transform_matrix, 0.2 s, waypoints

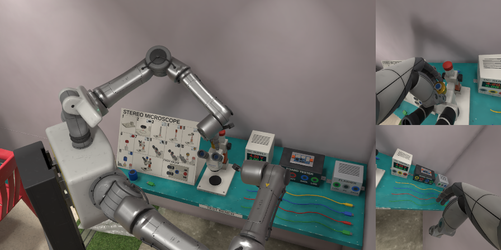R 584 -360 289, -1 1 -100, 99 17 -1, 69, tips 12 8 134, 26 94 136, 7 94 135, -11 44 71. L 600 31 242, 23 -2 -97, -21 -98 -3, 32, tips 14 -25 134, 26 -72 136, 7 -74 136, -11 -47 60. Base. Camera -55 -1056 1362, 34 70 -62, 87 -48 -7
right matrix: -0.169 0.986 -0.008 0.584 0.986 0.169 0.005 -0.360 0.007 -0.007 -1.000 0.289; gripper: 0.069; thumb: 0.012 0.008 0.134; index: 0.026 0.094 0.136; middle: 0.007 0.094 0.135; ring: -0.011 0.044 0.071
left matrix: 0.950 -0.209 0.232 0.600 -0.209 -0.978 -0.024 0.031 0.232 -0.026 -0.972 0.242; gripper: 0.032; thumb: 0.014 -0.025 0.134; index: 0.026 -0.072 0.136; middle: 0.007 -0.074 0.136; ring: -0.011 -0.047 0.060
base: 0.000 0.000 0.000

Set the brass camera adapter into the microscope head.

right matrix: -0.169 0.986 -0.008 0.584 0.986 0.169 0.005 -0.359 0.007 -0.006 -1.000 0.289; thumb: 0.012 0.009 0.134; index: 0.026 0.093 0.136
left matrix: 0.950 -0.209 0.232 0.599 -0.209 -0.978 -0.024 0.032 0.232 -0.026 -0.972 0.248; gripper: 0.038; thumb: 0.014 -0.020 0.134; index: 0.026 -0.077 0.136; middle: 0.007 -0.079 0.136; ring: -0.011 -0.046 0.062
